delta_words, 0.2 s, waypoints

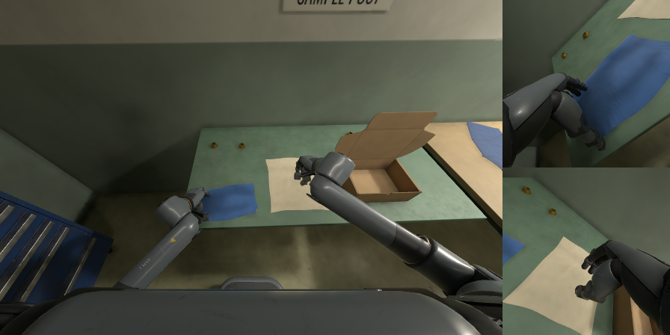R 195 534 371, -2 100 1, -1 -1 100, 36, tips 17 21 123, 26 73 124, 6 73 125, -15 74 120. L -203 653 299, 0 100 -1, -6 -1 -100, 96, tips 17 13 122, 29 -106 123, 6 -106 125, -18 -107 121. Base. Head 0 52. Camera 691, 0 79 61, 100 0 0

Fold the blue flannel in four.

R down 1 open 1t500500500i500500500m500500500r500500500 L right 10 up 15 away 5 cw 4 close 8t500488502i499510501m500504499r501505500 B500500500
